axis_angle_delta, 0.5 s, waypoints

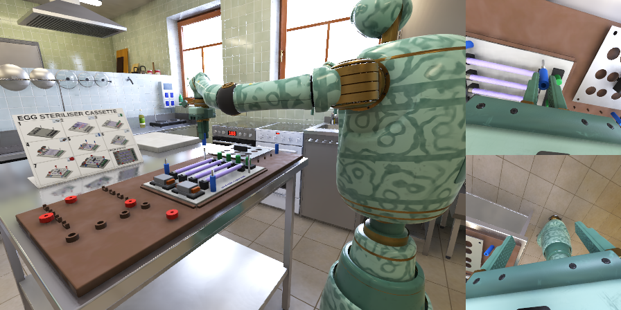R 426 -376 212, -1 0 -100, -69 -72 0, 110. L 629 266 153, 1 0 -100, 17 -98 0, 17. Base. Camera -158 823 323, 71 -65 -26, -68 -73 -3

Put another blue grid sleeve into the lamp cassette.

right position: 0.0 0.0 0.0
left position: 0.0 0.0 -1.8; rotation: -0.92 -0.35 0.17 0.1; gripper: 0.0
base: 0.0 0.0 0.0
